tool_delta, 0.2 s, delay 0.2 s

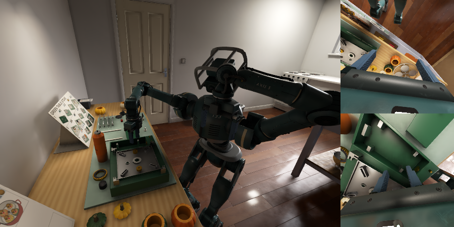R -191 498 732, 0 100 -1, 35 1 93, 48. L 181 292 497, 0 100 0, 67 0 -74, 110. Base. Camera 618, 1 42 91, 100 -2 0

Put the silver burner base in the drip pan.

R556585502499500496533 L500500500500500500500
